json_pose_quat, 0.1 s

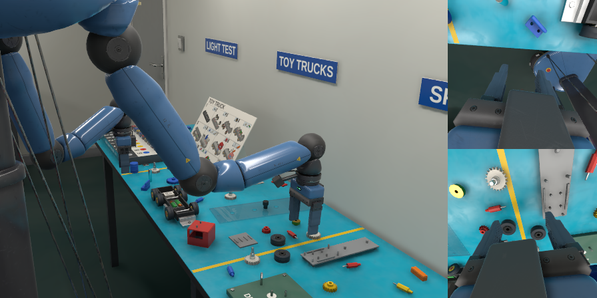R 484 -495 79, -3 2 -100, -51 -86 0, 81. L 487 215 91, 0 0 -100, -60 -80 0, 52. Base. Camera -597 -952 668, 79 53 -31, 56 -83 1
{"right": {"position": [0.484, -0.495, 0.079], "rotation": [0.007, -0.964, 0.264, 0.015], "gripper": 0.081}, "left": {"position": [0.487, 0.215, 0.091], "rotation": [0.001, -0.949, 0.315, 0.001], "gripper": 0.052}, "base": [0.000, 0.000, 0.000]}

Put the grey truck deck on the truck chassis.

{"right": {"position": [0.472, -0.543, 0.069], "rotation": [0.001, -0.964, 0.265, 0.006]}}
